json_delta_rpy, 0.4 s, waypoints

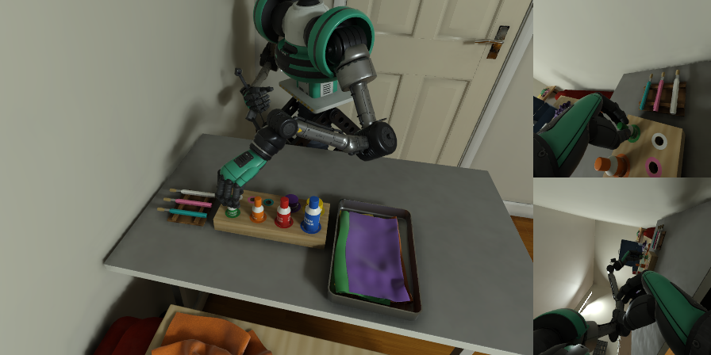R 215 53 166, -39 78 48, 85 51 -14, 18, tips 15 30 125, 21 63 125, 4 63 125, -13 63 121, -28 66 110. L 490 425 86, 12 -2 -99, -99 -12 -12, 9, tips 15 -36 125, 21 -58 125, 4 -61 126, -13 -53 121, -28 -55 110. Base. Camera 685 1016 630, -35 -71 -61, -90 43 1

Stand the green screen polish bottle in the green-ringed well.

{"right": {"position": {"x": 0.1, "y": 0.0, "z": -0.2}, "thumb": {"thumb_x": 0.0, "thumb_y": 0.1, "thumb_z": 0.0}, "index": {"index_x": 0.5, "index_y": 0.4, "index_z": 0.0}, "middle": {"middle_x": 0.0, "middle_y": -0.1, "middle_z": 0.0}, "ring": {"ring_x": 0.0, "ring_y": -0.6, "ring_z": 0.0}, "little": {"little_x": -0.4, "little_y": -0.7, "little_z": 0.0}}, "left": {"position": {"x": 0.3, "y": -0.1, "z": -0.5}, "grip": 0.27, "thumb": {"thumb_x": -0.1, "thumb_y": 11.1, "thumb_z": 0.0}, "index": {"index_x": 0.0, "index_y": -10.4, "index_z": 0.9}, "middle": {"middle_x": 0.0, "middle_y": -9.2, "middle_z": 0.0}, "ring": {"ring_x": 0.0, "ring_y": -11.2, "ring_z": 0.0}, "little": {"little_x": 0.0, "little_y": -13.3, "little_z": 0.0}}}
